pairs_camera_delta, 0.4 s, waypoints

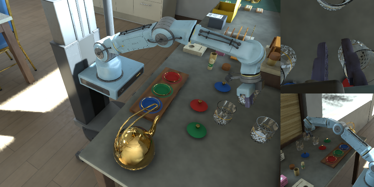R 435 32 770, 20 91 37, -70 39 -60, 20. Camera 660, 1 -73 -68

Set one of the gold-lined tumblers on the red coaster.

position x=+45 y=+33 z=-20 rotation rx=-13.5 ry=+5.9 rz=-12.9
